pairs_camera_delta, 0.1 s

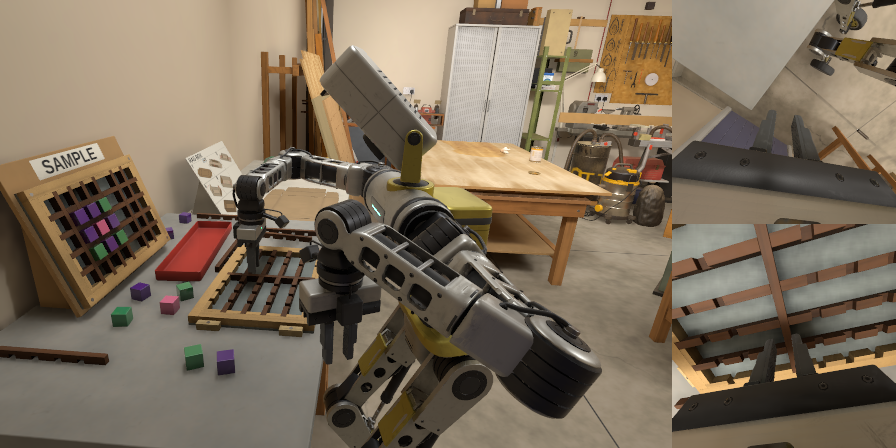R -216 107 1090, -3 94 34, -7 34 -94, 23. L 3 196 639, -3 94 35, 93 -10 36, 23. Base. Camera 536, 3 -94 -35

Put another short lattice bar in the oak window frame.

R: position x=-1 y=-30 z=+25 rotation rx=+0.0 ry=+0.9 rz=+0.3 | L: position x=+0 y=+0 z=+0 | base forward=+0 left=+0 turn_left=+0.0
